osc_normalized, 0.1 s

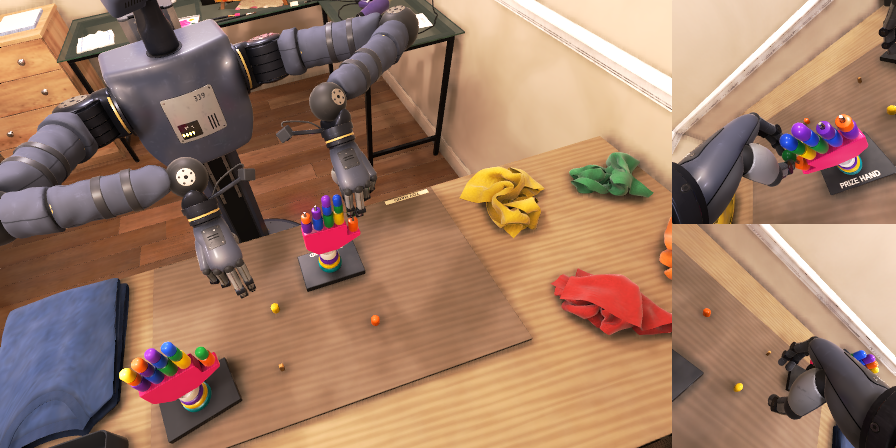R 527 -60 177, 5 0 -100, 100 -7 5, 47, tips 15 16 124, 24 78 125, 6 77 125, -10 40 66, -21 39 60. L 510 204 205, 5 0 -100, -99 12 -5, 11, tips 15 -33 124, 24 -59 125, 7 -59 124, -10 -43 56, -22 -42 51. Base. Camera 995 -27 811, -59 23 -77, 48 87 -10

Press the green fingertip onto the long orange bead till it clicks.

[0.000, 0.000, 0.000, 0.000, 0.000, 0.000, 0.03, 0.000, 0.000, 0.000, 0.000, 0.000, 0.000, 0.000, 0.000, 0.000, 0.000, 0.000, 0.000, 0.000, 0.000, 0.000, -0.006, 0.005, -0.015, -0.015, -0.004, 0.000, 1.00, 0.000, 0.000, 0.000, 0.000, 0.000, 0.000, 0.000, 0.000, 0.000, 0.000, 0.000, 0.000, 0.000, 0.000, 0.000, 0.000, 0.000, 0.000]
